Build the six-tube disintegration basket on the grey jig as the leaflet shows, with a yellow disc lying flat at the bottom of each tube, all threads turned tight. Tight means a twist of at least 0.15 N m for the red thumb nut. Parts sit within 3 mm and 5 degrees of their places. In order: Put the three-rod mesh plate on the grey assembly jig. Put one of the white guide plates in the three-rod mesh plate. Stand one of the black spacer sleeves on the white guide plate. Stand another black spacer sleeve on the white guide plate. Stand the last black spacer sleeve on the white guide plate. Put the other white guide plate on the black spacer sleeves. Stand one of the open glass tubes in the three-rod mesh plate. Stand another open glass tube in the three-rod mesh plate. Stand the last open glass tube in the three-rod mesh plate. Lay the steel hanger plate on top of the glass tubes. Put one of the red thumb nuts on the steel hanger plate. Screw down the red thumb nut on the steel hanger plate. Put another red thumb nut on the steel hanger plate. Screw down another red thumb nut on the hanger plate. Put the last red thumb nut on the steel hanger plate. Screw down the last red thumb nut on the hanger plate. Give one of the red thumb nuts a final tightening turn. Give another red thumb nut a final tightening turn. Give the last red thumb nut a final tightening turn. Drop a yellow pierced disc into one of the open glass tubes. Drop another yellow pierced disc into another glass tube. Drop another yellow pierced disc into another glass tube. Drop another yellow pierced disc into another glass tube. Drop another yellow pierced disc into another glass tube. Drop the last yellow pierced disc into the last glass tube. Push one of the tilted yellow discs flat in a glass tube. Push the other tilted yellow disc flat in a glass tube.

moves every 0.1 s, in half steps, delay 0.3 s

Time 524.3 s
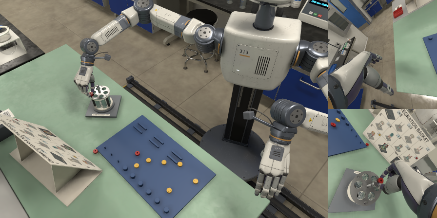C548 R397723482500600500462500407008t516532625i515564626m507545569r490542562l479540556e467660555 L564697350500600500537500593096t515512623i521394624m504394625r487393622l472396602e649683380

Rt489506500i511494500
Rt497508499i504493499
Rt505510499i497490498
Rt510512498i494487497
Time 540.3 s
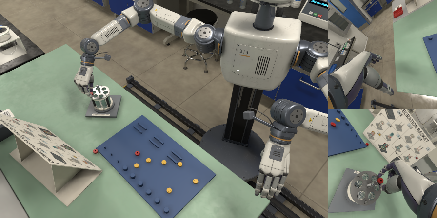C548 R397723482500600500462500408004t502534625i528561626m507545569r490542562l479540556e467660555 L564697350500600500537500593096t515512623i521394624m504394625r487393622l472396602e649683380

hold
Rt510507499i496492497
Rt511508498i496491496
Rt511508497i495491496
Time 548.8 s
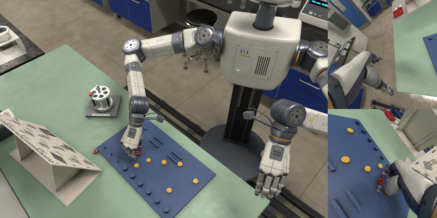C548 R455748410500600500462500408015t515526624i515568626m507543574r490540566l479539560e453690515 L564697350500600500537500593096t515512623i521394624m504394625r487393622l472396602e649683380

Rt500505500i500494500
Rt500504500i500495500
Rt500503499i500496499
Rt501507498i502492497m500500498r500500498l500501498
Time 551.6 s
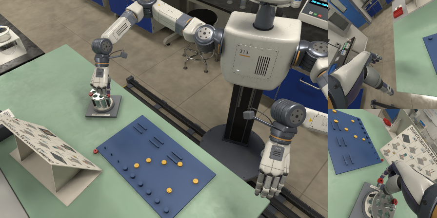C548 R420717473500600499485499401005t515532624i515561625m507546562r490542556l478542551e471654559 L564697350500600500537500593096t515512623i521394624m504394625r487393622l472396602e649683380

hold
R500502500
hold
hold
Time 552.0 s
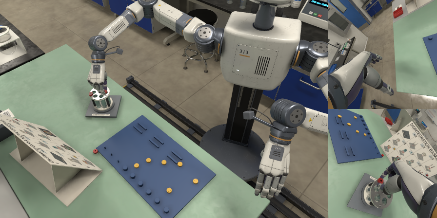C548 R415719480500600500487500401005t515532624i515561625m507545562r490542556l478542551e472656561 L564697350500600500537500593096t515512623i521394624m504394625r487393622l472396602e649683380

hold
R500502498
R502504498498500502500
R502508500
R500508500
R500510500
R500510500
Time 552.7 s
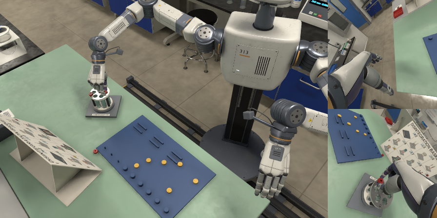C548 R415720480500600500487500401005t515532624i515561625m507545562r490542556l478542551e472656561 L564697350500600500537500593096t515512623i521394624m504394625r487393622l472396602e649683380

R500510500
R500506500
hold
hold
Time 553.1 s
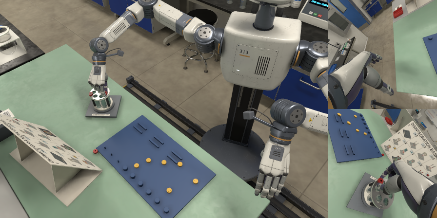C548 R415722480499600499487499401005t515532624i515561625m507545562r490542556l478542551e472656561 L564697350500600500537500593096t515512623i521394624m504394625r487393622l472396602e649683380

Rt501506498i501494498m500500501r500500501l500500501
Rt500496500i500504500m500500502r500499502
Rt498495500i501505500m500500503r500499503l500499502
Rt494497500i506503500l501499502
Rt489502500i510498500m500500502r500500502
Rt488506500i511494500m500499502l501500501
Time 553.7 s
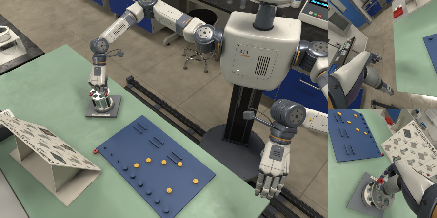C548 R415723480499600499487499401008t515530624i516563625m507545564r490542557l478542552e472656561 L564697350500600500537500593096t515512623i521394624m504394625r487393622l472396602e649683380

Rt492507500i507493500r500500501l500500501
Rt500508500i501492499r500500501l500500501
Rt507511499i496490497m500500501r500500501l500500501
Rt510512498i494488496r500500501
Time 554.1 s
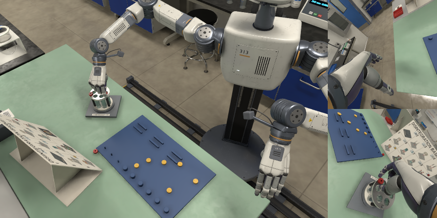C548 R415723480499600499487499401008t504531624i526562625m507545566r490541560l479541553e472656561 L564697350500600500537500593096t515512623i521394624m504394625r487393622l472396602e649683380

Rt511507499i496492498
Ri496492498m500500501r500500501
Rt511507498i496492496l500500501
Ri495492496
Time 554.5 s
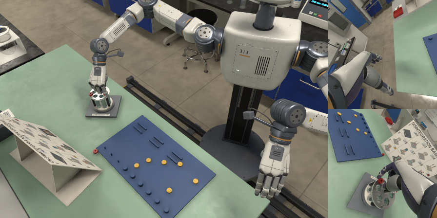C548 R415723480499600499487499401000t504538624i526555625m507545568r490541561l478541555e472656561 L564697350500600500537500593096t515512623i521394624m504394625r487393622l472396602e649683380

Rt511509497i495491496
Rt511510496i495491496
Rt511512496i496490496
Rt510513496i497489496
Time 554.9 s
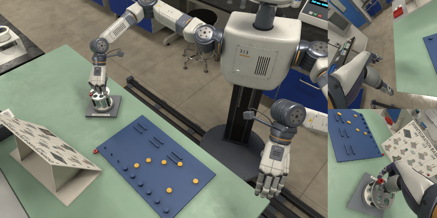C548 R415723480499600499487499401001t506535624i524557625m507545569r490541562l478541555e472656561 L564697350500600500537500593096t515512623i521394624m504394625r487393622l472396602e649683380

hold
Rt504499500i498501500
Rt503496500i499504500
Rt501496500i499504500
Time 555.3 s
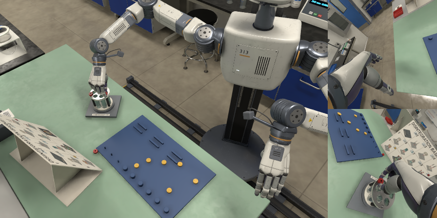C548 R415723480499600499487499401005t513532624i517560626m507545569r490541562l478541556e472656561 L564697350500600500537500593096t515512623i521394624m504394625r487393622l472396602e649683380

Rt497497499i503503499
R500502500t490500500i508500500
Rt487505500i512496500
Rt488507500i511494500
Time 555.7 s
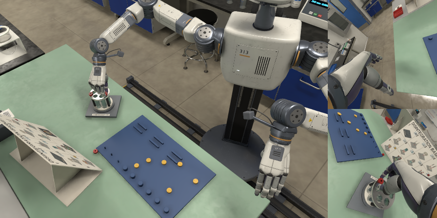C548 R415723480499600499487499401010t516529625i515564626m507545569r490541562l478541556e472656561 L564697350500600500537500593096t515512623i521394624m504394625r487393622l472396602e649683380

Rt496508499i505493499m500500501
Rt504510499i497490498
Rt510512498i494488496
Rt511508499i495491497
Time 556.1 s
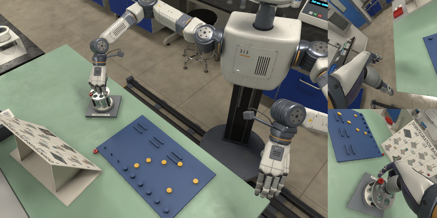C548 R415723480499600499487499401006t503532625i527561626m507545569r490541562l478541556e472656561 L564697350500600500537500593096t515512623i521394624m504394625r487393622l472396602e649683380

hold
Rt510508498i495492497
Rt510508498
Rt511509497i495491496
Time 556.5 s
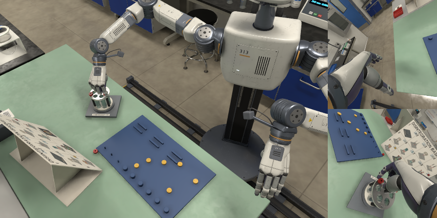C548 R415723480499600499487499401000t505537624i526556625m507545570r490541562l478541556e472656561 L564697350500600500537500593096t515512623i521394624m504394625r487393622l472396602e649683380

Rt512510497i496491496
Rt512511496i496490496
Ri496489496
Rt510513496
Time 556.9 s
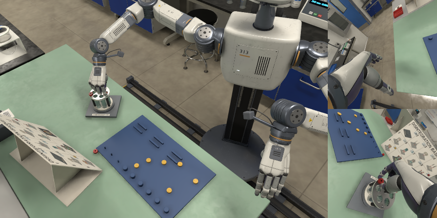C548 R416723480499600499487499401002t507534624i522558625m507545570r490541562l478541556e472656561 L564697350500600500537500593096t515512623i521394624m504394625r487393622l472396602e649683380

Rt505500500i498501500
Rt503498500i499503500
Rt502496500i500504500
Rt499497499i501503499
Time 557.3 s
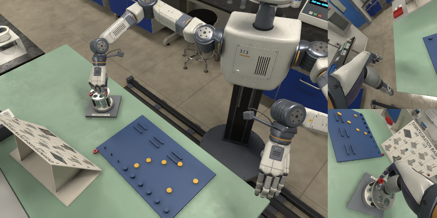C548 R415723480499600499487499401006t514532625i515561626m507545570r490541562l478541556e472656561 L564697350500600500537500593096t515512623i521394624m504394625r487393622l472396602e649683380

Rt493499500i506501500
Rt488503500i511497500
Rt487506500i512494500
Rt492508500i507493500
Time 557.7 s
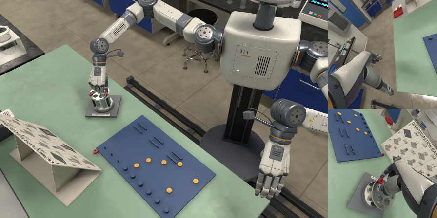C548 R415723480499600499487499401011t515528624i516565625m507545570r490541562l478541556e472656561 L564697350500600500537500593096t515512623i521394624m504394625r487393622l472396602e649683380

Rt501509499i500492499
Rt508512498i495489497
Rt510512498i494488496
Rt510508499i495492497
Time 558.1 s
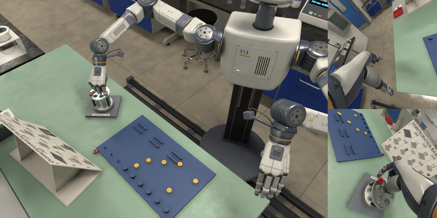C548 R415723480499600499487499401004t502533625i529560625m507545570r490541562l478541556e472656561 L564697350500600500537500593096t515512623i521394624m504394625r487393622l472396602e649683380

Rt510507499
Rt511508498i496492497
Rt511509497i495491496
Rt512510497i495491496
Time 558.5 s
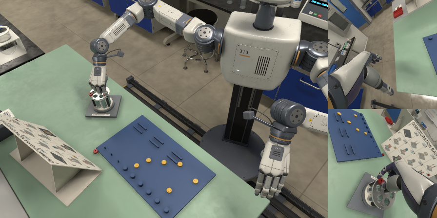C548 R415723480499600499487499401000t504537624i526556625m507545570r490541562l478541556e472656561 L564697350500600500537500593096t515512623i521394624m504394625r487393622l472396602e649683380

Rt512511496i495490495
Ri496489496
Rt510513496
hold
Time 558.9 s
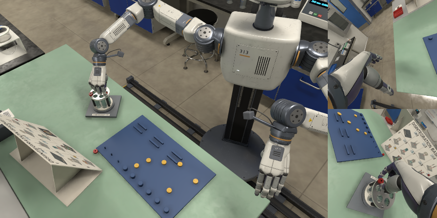C548 R415723480499600499487499401003t508533625i521559626m507545570r490541562l478541556e472656561 L564697350500600500537500593096t515512623i521394624m504394625r487393622l472396602e649683380

Rt503499500i499501500
Rt502496499i499504499
Rt501496499
Rt496498500i504502500
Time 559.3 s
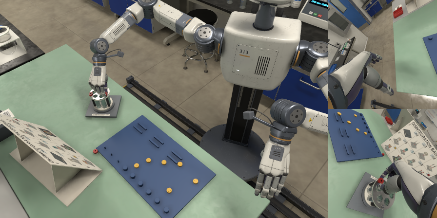C548 R415723480499600499487499401006t514532625i515561626m507545570r490541562l478541556e472656561 L564697350500600500537500593096t515512623i521394624m504394625r487393622l472396602e649683380

Rt490501500i510499500
Rt487505500i513495500
Rt490508500i509493500
Rt497509500i502492500
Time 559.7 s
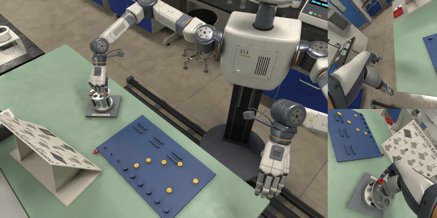C548 R416723480499600499487499401011t515528624i516565625m507545570r490541562l478541556e472656561 L564697350500600500537500593096t515512623i521394624m504394625r487393622l472396602e649683380

Rt505511499i496490498
Rt510512498i494488496
Rt511508499i495491497
Rt511507499
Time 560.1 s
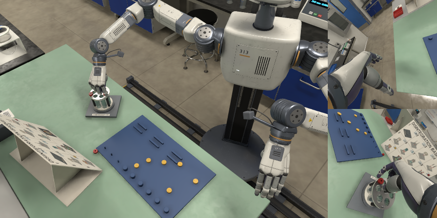C548 R415723480499600499487499401001t502535624i528558626m507545570r490541562l478541556e472656561 L564697350500600500537500593096t515512623i521394624m504394625r487393622l472396602e649683380

Rt511508498i496491496
Rt511509497i495491496
Rt511510497
Rt511511496i495490496
